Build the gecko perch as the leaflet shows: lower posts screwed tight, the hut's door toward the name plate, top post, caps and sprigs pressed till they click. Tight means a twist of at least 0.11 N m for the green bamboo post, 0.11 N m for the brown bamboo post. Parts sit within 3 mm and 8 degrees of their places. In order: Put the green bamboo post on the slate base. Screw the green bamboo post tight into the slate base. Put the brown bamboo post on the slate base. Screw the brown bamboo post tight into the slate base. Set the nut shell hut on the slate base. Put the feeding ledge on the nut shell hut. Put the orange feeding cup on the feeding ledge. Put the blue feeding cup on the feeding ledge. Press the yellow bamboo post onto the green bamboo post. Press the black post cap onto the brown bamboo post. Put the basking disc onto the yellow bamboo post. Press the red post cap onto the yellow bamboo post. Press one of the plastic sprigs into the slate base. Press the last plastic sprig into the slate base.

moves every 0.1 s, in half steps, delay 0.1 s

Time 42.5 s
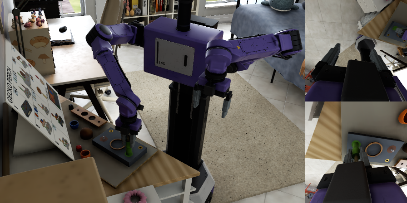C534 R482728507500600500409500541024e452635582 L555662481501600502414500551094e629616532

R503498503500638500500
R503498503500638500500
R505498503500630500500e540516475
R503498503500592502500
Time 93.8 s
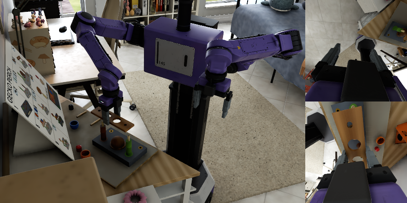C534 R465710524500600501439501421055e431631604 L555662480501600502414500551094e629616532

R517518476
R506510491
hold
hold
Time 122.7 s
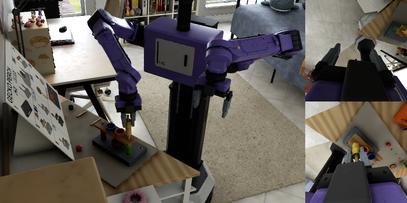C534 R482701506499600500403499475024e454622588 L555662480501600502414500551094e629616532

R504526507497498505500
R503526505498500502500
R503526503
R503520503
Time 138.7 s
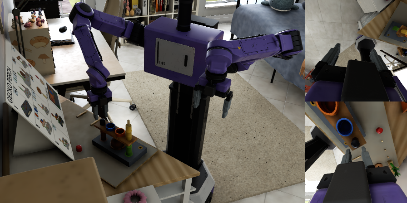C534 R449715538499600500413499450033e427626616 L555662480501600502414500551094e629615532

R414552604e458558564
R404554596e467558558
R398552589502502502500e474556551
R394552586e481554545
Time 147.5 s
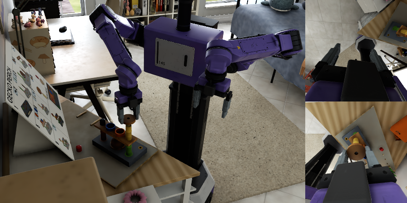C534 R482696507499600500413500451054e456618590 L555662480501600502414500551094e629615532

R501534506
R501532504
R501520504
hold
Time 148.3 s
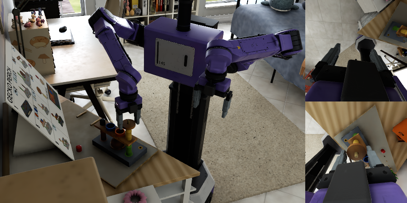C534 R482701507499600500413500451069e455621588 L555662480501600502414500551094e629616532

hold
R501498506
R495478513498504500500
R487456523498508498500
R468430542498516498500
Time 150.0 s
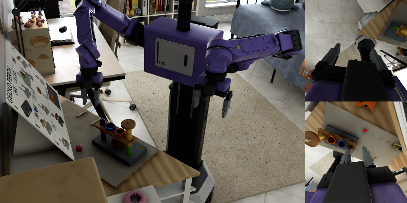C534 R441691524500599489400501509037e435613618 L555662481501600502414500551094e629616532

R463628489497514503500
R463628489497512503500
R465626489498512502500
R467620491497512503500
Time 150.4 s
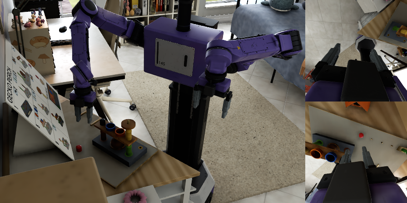C534 R434712522498599488402500518037e433621612 L555662480501600502414500551094e629616532

R472610492497510503500e498596425
R478590494497508503500
R485570495498506502500
R492542500
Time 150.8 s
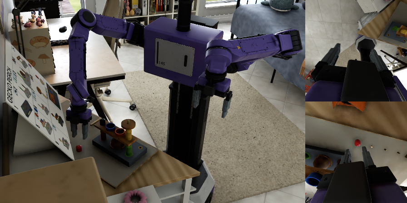C534 R428732520497599487403500524037e431630604 L555662480501600502414500551094e629616532

R498520502
hold
hold
hold
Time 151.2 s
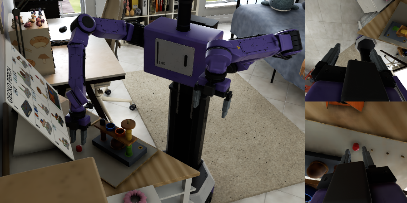C534 R427737519496599487403500526037e432633602 L555662480501600502414500551094e629616532

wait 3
R505500503
hold
R505500505
hold
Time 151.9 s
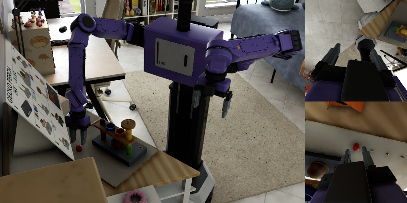C534 R427737518496599487403500526037e432633602 L555662480501600502414500551094e629616532

hold
hold
R503520505500500500500
R503538505
R503550503
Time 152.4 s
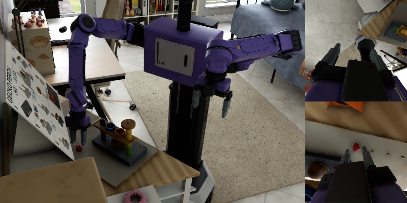C534 R427738519497599487404500526037e432633602 L555662481501600502414500551094e629616532

R502544502
R504528501
R505514503
hold
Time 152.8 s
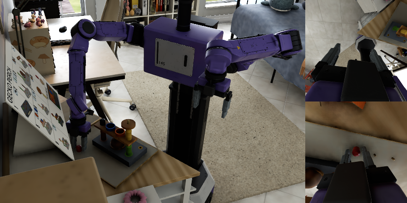C534 R427745518497599487404500526037e432638599 L554662480501600502414500551094e629616532

hold
hold
R506500507500500502462
hold
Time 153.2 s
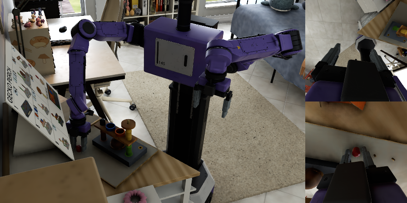C534 R427745518497599487404500526037e432638598 L555662481501600502414500551094e629616532

hold
hold
R508488509
R509466506
R515434505e504508491
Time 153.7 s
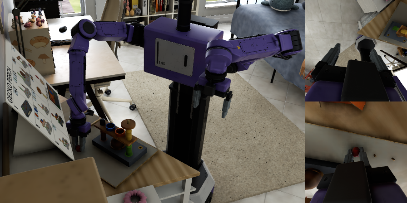C534 R427745518496599487404500527022e432637598 L555662480501600502414500551094e629616532

R525404503
R533382503
R540374504
R542372503e519478492
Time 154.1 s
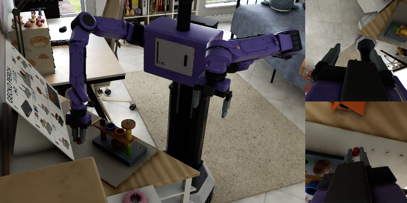C534 R429731517496599486404500527022e433630603 L554662480501600502414500551094e629615532

R544372503
R542372503
R545374501
R559384498
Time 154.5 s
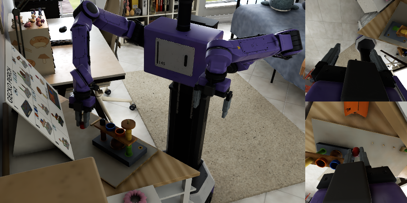C534 R435709516496599486404500527022e436619608 L555662480501600502414500551094e629616532

R580400491e541492454
R603430486502500500500
R621460481
R630486478
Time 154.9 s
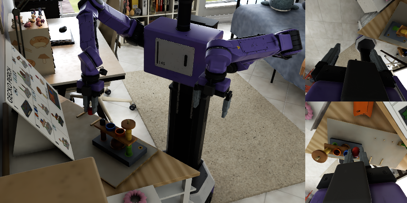C534 R446690514496599486404500527022e442611609 L555662481501600502414500551094e629616532

R632496476e560520416
R626498479498500498500
R613500482
R591502487
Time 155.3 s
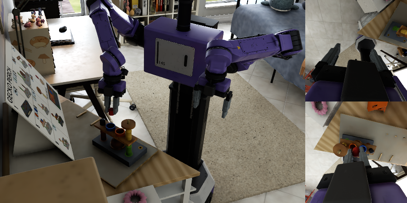C534 R468689510496599487404500527022e452608602 L555662480501600502414500551094e629615532

R568506492
R544506495
R522504499
hold
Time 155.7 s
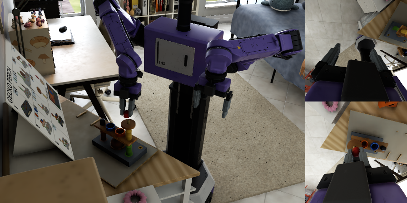C534 R481689508496599486404500527022e460607597 L555662480501600502414500551094e629615532

hold
hold
hold
R503500503
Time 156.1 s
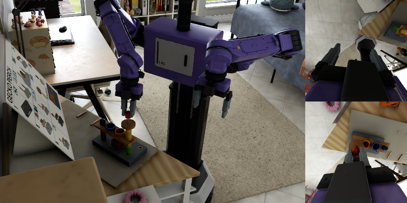C534 R482689507497599486404501527022e460607597 L555662480501600502414500551094e629615532

hold
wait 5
R502510502
R504520501
R504528501
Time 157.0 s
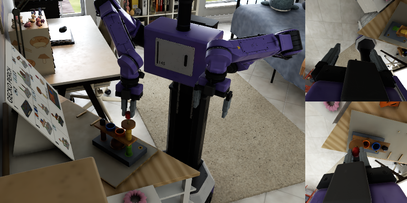C534 R482690507497599486404501527022e460607597 L555662480501600502414500551094e629615532

R502528502500500502500
R500528502
R501526504
R503520503e489550459
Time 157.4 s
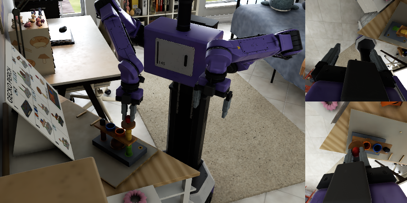C534 R482695507496599487404500527022e461608595 L555662480501600502414500551094e629615532

hold
hold
hold
R503506503
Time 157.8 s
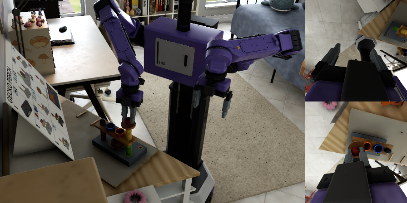C534 R482697507496599487404500527022e460610594 L555662480501600502414500551094e629616532

R503512503
R502518502
R500522502
R500524502
hold
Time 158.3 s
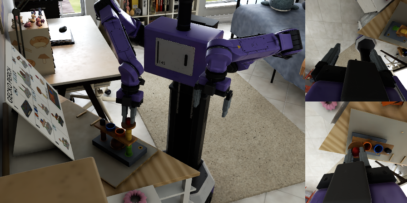C534 R482697507496599486404500527022e460610594 L555662481501600502414500551094e629615532

R500526502
hold
hold
hold
R502522502
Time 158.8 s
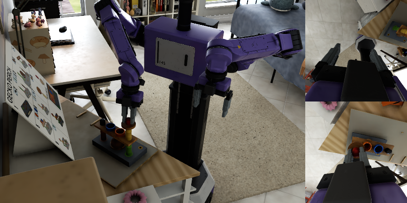C534 R482698507496599485404500527022e460610594 L555662481501600502414500551094e629616532

R502520502
R502510502
R501498504
R501496504
hold
R503496503
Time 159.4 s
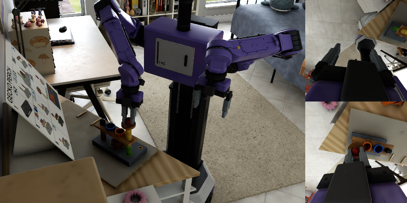C534 R482698507496599487404500527022e460610594 L555662480501600502414500551094e629616532

hold
hold
R503496503500500500512
hold
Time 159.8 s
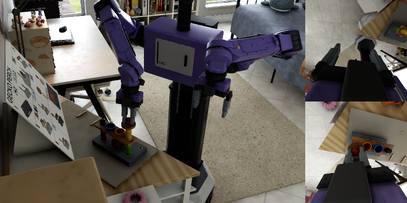C534 R482698507496599487404500527022e460610594 L555662480501600502414500551094e629616532

hold
hold
R501498504
R500478508
R495456517
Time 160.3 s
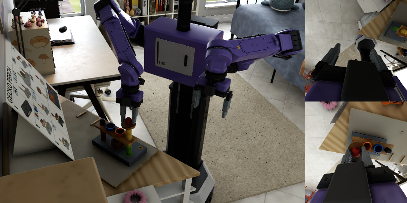C534 R482697507496599487404500527034e460610594 L555662480501600502414500551094e629615532

R474436540496498501500
R448430564e449496539
R425428581494496501500e433496561
R413430590494496501519e429502570
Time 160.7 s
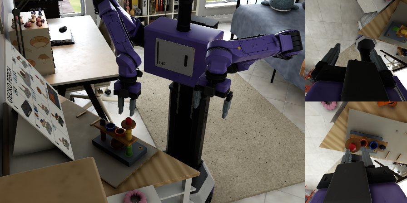C534 R479688512496599485403500526034e457605602 L555662480501600503414500551094e629615532

R405436592494496501500e432508574
R400444589495496503500e433516571
R393458584495496503500e432528566
R384474580495496503500e432538557
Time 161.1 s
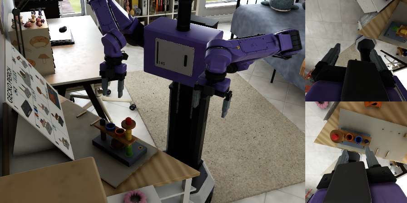C534 R463677526496598481403501524053e446602622 L554662481501600502414500551094e629616532

R375488576495498503500e435548551
R368496573495498503500e440554545
R366500573497498503500e445560540
R366500573497496503500
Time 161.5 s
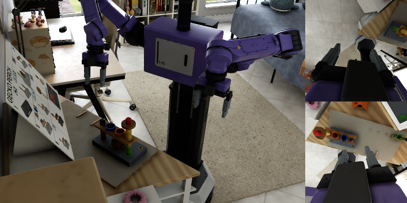C534 R443674538495597477402500521053e435608640 L555662480501600502414500551094e629615532

R369500575495496503500
R369504575495498503500
R370524573495498503500e463564516
R375546565e464564502
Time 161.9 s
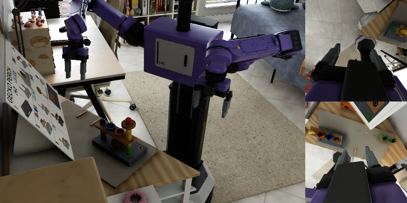C534 R422673549495596473402500518053e427620655 L555662480501600502414500551094e629616532

R386578553498500500500
R400602542498500500500
R413616533
R418622530498500502500
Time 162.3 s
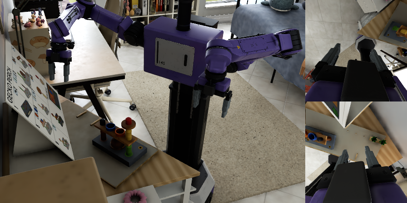C534 R402684556496595470401501516053e422635662 L554662481501600502414500551094e629615532

R420622529497500503500e480518443
R422622529497498503500e480512435
R426618528e480508426
R432606527498500502500e483492418
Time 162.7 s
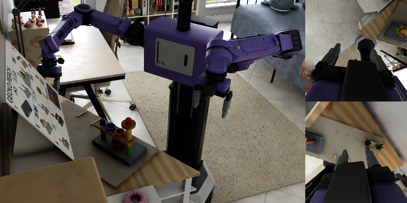C534 R389704558496595468401501515053e419644663 L555662480501600502414500551094e629615532

R446590524498500502500e485488417
R457568519e485492417
R475540518e488486425
R489518517e490486433
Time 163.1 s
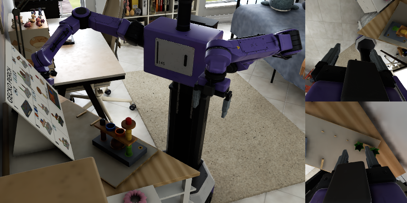C534 R379720559496594467401501514053e418646659 L554662480501600502414500551094e629615532

hold
hold
hold
R501498514
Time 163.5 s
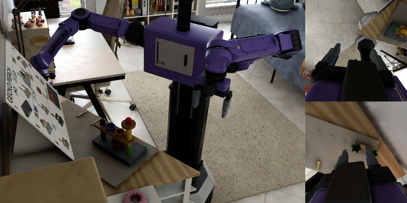C534 R377723560496594466401500514053e417647658 L555662481501600502414500551094e629615532

R501502514
R499518506500500502500
R500536500
R499546496
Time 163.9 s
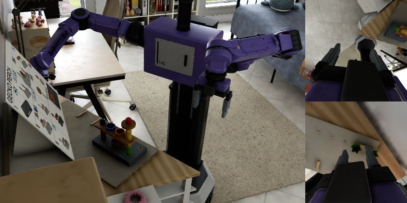C534 R377725559495594466401500514053e417646657 L555662481501600502414500551094e629615532

R499544496
R500528500
hold
hold
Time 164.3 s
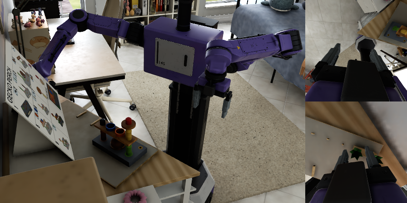C534 R376732556496594466401500514053e416646652 L554662480501600502414500551094e629615532

R501496514
R501496514500502502478
hold
hold
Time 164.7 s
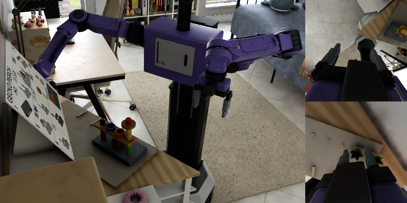C534 R376732556495594466401500514035e416646651 L555662481501600502414500551094e629615532

R501496514502500502495
hold
hold
R501494514
R501474514
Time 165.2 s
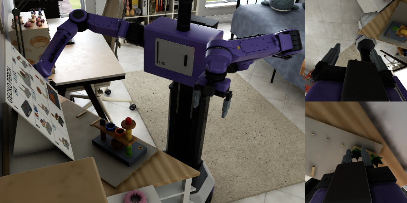C534 R376732556495594466401500514031e416646651 L555662480501600502414500551094e629615532

R507452513
R523436513
R525452513
R519474514
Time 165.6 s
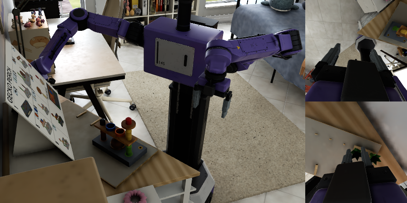C534 R377726556495594466401499514030e417645654 L554662480501600502414500551094e629615532

hold
R501498514502502500500
hold
hold
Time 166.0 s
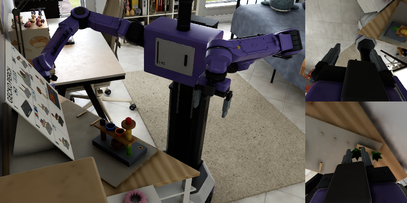C534 R380723556495594466401500514030e417644655 L555662480501600502414500551094e629615532

hold
R528480515 L507500505 B500500500
R556464513
R586446512e502474481
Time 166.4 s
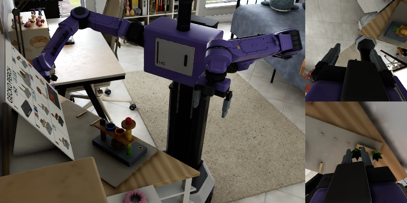C534 R380723556495594466401500514030e417644655 L554662480501600502414500551094e629615532

R603436513e503472483
R613432513 L511500506
R617432512 L509500506
R618442508
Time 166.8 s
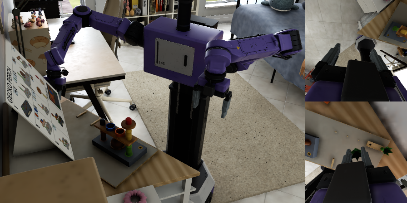C534 R396713555494594466401499514030e419644662 L554662480501600502414500551094e629615532

R622452499
R626468486
R630482475
R630494466
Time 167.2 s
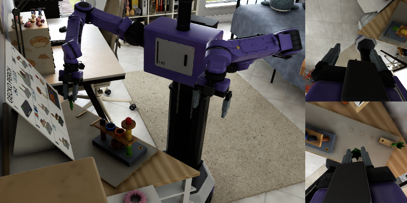C534 R417704553494594466401499514030e420638662 L554662481501600502414500551094e629615532

R633500462e522408364
R632502460e527422359
R634502457e533436356
R634502457500498498500
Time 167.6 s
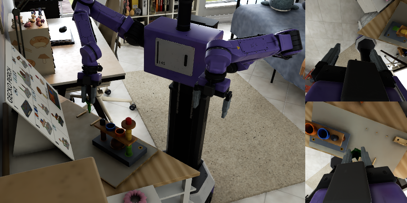C534 R438703546494594467401499515030e424623648 L554662481501600502414500551094e629615532

R634504455
R633510453e556468351
R630518448e560484350
R624532441e562504348
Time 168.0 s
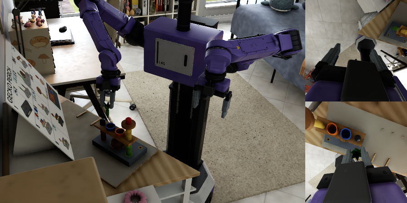C534 R459704538494594467401499515030e433611629 L554662481501600502414500551094e629615532

R617546436e564522347
R610556432e562540350
R604562431e558556359
R593558437e551564377
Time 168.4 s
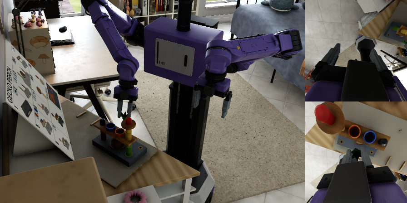C534 R478710528494594467401499515030e446608608 L554662480501600502414500551094e629616532

R581552446e543568397
R563542460e528566420
R545534472
R530522486 L505498505
